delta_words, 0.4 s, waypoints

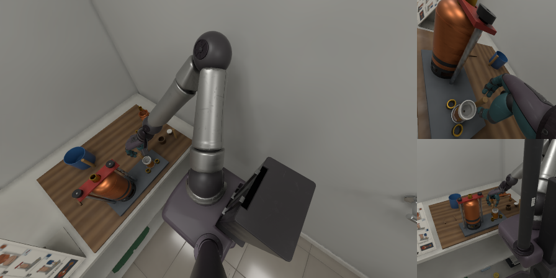R -347 665 308, -6 100 -5, -99 -7 -10, 31, tips 15 23 125, 24 70 125, 6 70 125, -10 41 66, -21 40 59. Base. Camera 1547, 0 86 51, 100 0 0

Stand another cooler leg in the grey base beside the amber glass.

R left 97 up 42 near 8 tipaway 1 ccw 22 tipright 1t500500500i500500500m500500500r500500499l500499501 B500500500
